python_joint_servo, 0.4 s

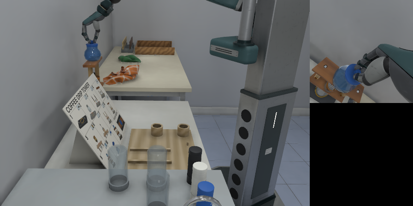R joints -62 60 44 38 0, 418 693 390, 0 0 -100, 47 88 0, 7, tips 15 35 124, 24 56 126, 6 57 125. Torso joints 753. Base. Camera -892 1080 600, 81 -46 -37, -49 -87 2
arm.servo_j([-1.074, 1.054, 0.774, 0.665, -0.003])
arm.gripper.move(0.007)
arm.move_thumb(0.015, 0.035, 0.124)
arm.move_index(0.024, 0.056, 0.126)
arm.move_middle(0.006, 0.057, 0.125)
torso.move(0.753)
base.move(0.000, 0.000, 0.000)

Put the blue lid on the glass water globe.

arm.servo_j([-1.074, 1.053, 0.777, 0.663, -0.003])
arm.gripper.move(0.021)
arm.move_thumb(0.015, 0.023, 0.124)
arm.move_index(0.024, 0.067, 0.125)
arm.move_middle(0.006, 0.068, 0.125)
